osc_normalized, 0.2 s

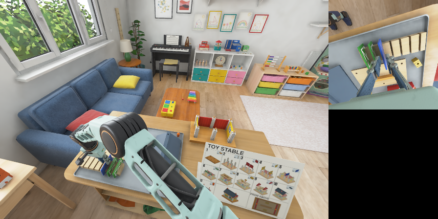R 323 584 88, 13 0 -99, -2 100 -1, 20. Base. Camera 3 154 811, 75 17 -63, 22 -97 0

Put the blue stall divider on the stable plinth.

[0.000, -0.001, -0.082, 0.000, 0.000, 0.000, 0.71, 0.000, 0.000, 0.000]
